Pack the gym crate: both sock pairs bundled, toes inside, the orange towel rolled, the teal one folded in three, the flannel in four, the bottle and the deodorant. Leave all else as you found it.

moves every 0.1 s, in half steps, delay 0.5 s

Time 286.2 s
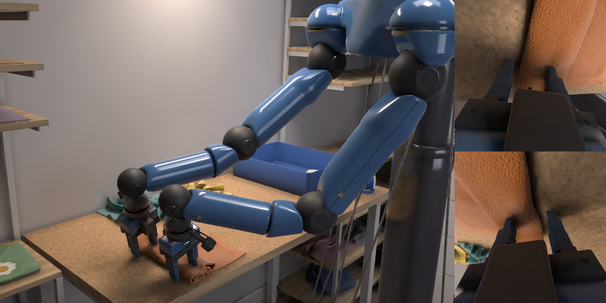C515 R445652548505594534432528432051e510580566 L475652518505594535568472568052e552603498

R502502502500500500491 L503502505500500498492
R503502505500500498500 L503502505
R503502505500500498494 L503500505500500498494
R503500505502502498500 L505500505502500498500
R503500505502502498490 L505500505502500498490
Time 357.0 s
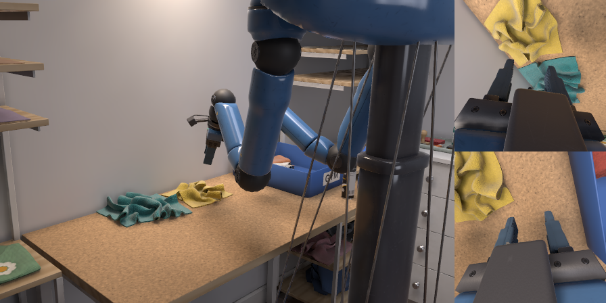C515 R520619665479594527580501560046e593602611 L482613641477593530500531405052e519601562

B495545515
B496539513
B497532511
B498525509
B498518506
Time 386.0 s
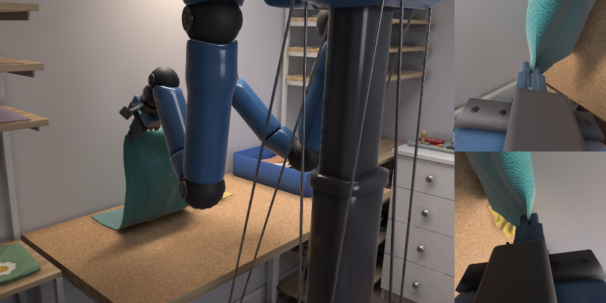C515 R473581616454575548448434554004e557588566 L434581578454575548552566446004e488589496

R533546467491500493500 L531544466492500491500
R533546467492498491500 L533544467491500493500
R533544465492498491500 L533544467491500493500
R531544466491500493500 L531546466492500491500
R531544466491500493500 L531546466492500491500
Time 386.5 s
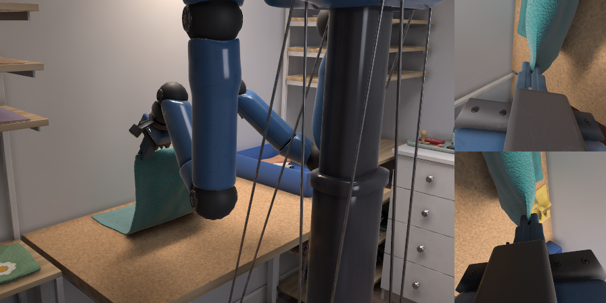C515 R482593607459581543444441558004e569589562 L443593569459581542556559442004e495589484

R533544467492500491500 L533544467492502491500
R533544467492500491500 L533544467492500491500
R531544466491500493500 L531544466492500491500
R531544466491500493500 L533544465491500493500
R531542466492500491500 L531542466491500493500
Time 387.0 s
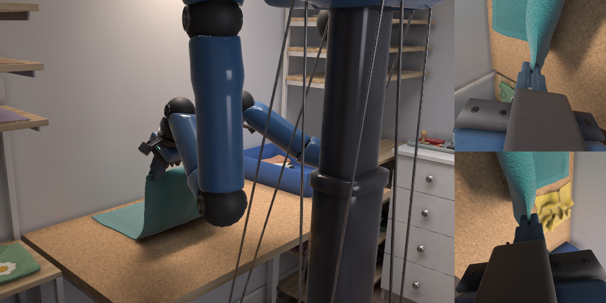C515 R490605597465586536440450562004e581589558 L452605560465587536560550438004e499588472

R527532473493500492500 L527532473493500492500
R520522480494500495500 L519522482495500493500
R510512490 L510512490
R502504497 L502504497
hold
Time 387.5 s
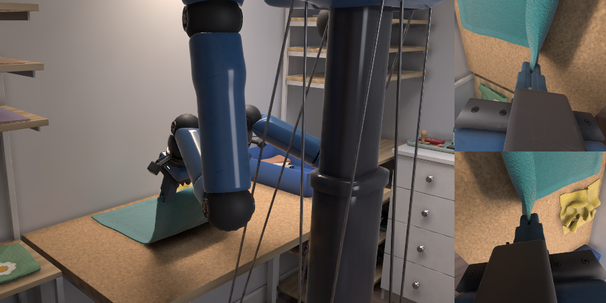C515 R499618588471591529436459565004e591587557 L460618551472591529564541434004e502585461

hold
hold
hold
R508500493495500493500 L509500492494500495500
R518500484489500489500 L518500484489500489500
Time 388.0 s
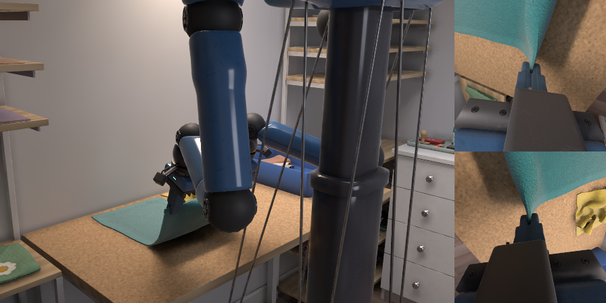C515 R504623584475593526435464567004e596586557 L465623546475593526565536433004e503583456

R527502473482500484500 L528502474482500484500
R533502465477502477500 L534502466478500480500
R538504461476502476500 L538504461476502476500
R536506464476500476500 L534506463477500477500
R514510485481500482500 L513510487482500484500
R489514511489500489500 L489514511489500489500
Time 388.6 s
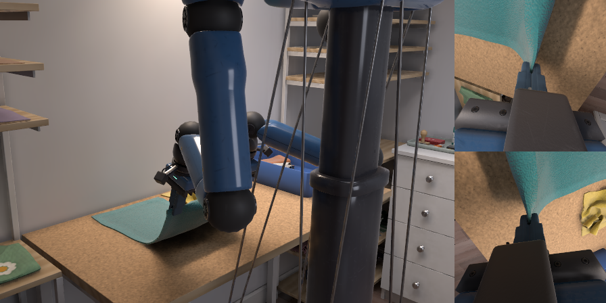C515 R506623581480596521433471569004e595586557 L467623544480596521567528431004e502584457

R475518526495500493500 L476518524493500492500
R472518529495500496500 L471520528495500496500
R472520529497500498500 L472520529497500498500
R473520527497500498500 L473520527497500498500
R473520525497500498500 L475520526497500498500
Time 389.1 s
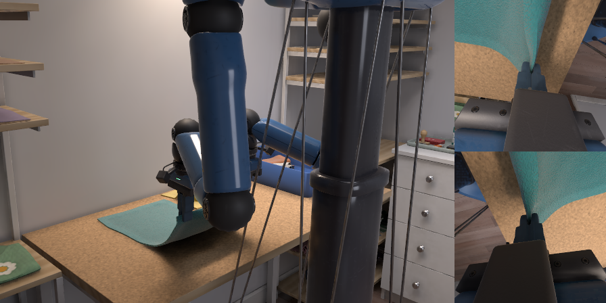C515 R513625574498600502431497572004e590587557 L474625537498600503569503428004e502585462

R473520525498500496500 L473520525497500498500
R473522527497500495500 L473520525495500496500
R473522527495500496500 L473522527494500495500
R473522525495500496500 L473522527494500495500
R476522524494500495500 L475522526495500496500
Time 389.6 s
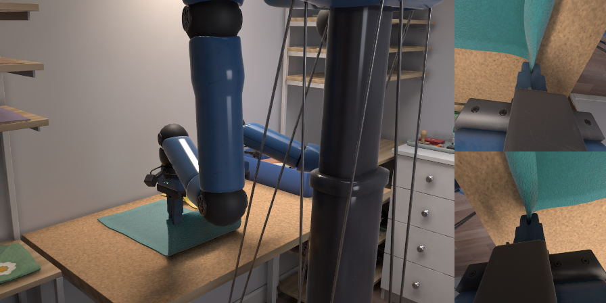C515 R505631582502600498431503572004e579589558 L466631545502600498569498428004e499588474

R476522524494500495500 L474522523497500495500
R473522525495500493500 L474522523495500493500
R473522525495500493500 L475522526494500495500
R475522526494500495500 L475522526494500495500
R475522526494500495500 L473522525493500492500
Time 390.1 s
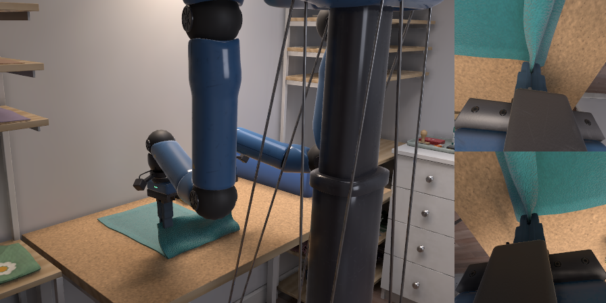C515 R498637589506600494431508572004e569589562 L459637552505600494569492428004e494589485

R474520523493500492500 L474520523493500492500
R481516518495500493500 L481516518494500495500
R487512513495500496500 L487512513495500496500
R493506505
L499500502
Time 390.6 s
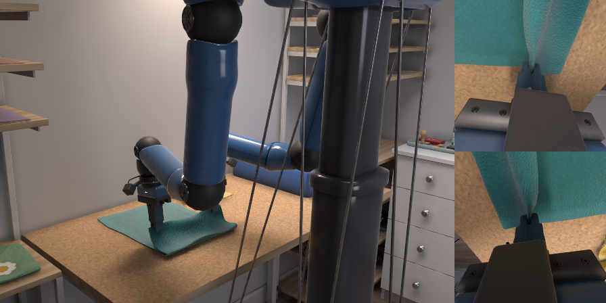C515 R491644596511599488432516571004e557588568 L452643559511599489568484429004e488589496

hold
hold
hold
hold
hold
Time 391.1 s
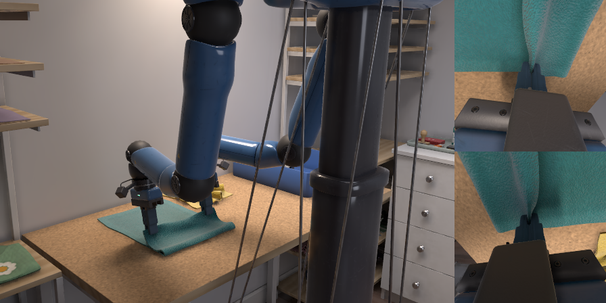C515 R487647600515598485432521570004e549586572 L448647563515598485568479429004e482587504

hold
hold
hold
hold
hold
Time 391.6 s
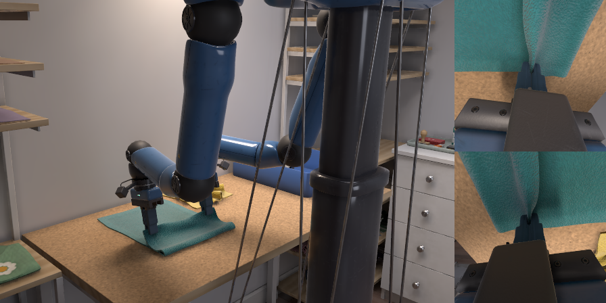C515 R487647600515598485432521570004e549586572 L448647563514598485568479429004e482587504

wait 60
R496500505498500499500 L498500503498500499500
R493500509 L491500508
R487502513497500498500 L487502513497500498500
R484504518 L485504516497500498500
R482504519497500498500 L482506519497500498500
R484506518 L482508516497500498500
R485510516498500499500 L483510515497500498500
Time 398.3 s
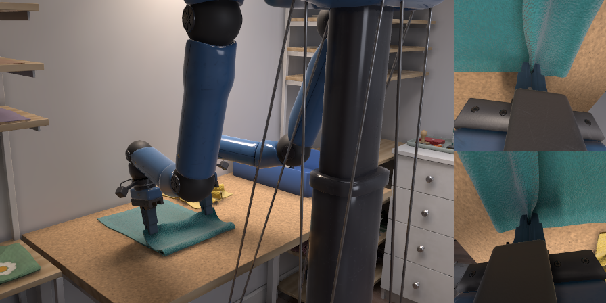C515 R486647601515598484432522570004e549586573 L447647563515598485568479429004e482587504

R486512515498500496500 L486510515
R489510511 L489510511498498499500
R491508508 L491508508
L498504503
hold
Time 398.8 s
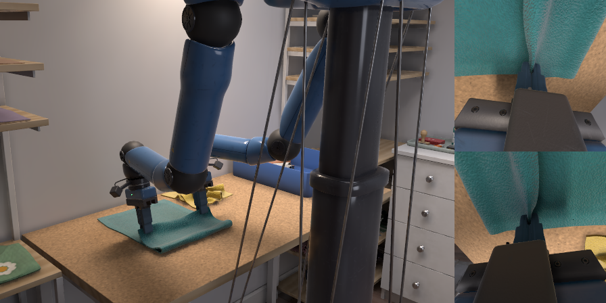C515 R482649605517597482433524570004e542583577 L443649568517597482567476430004e477585511

hold
L500500500
hold
hold
R500500500
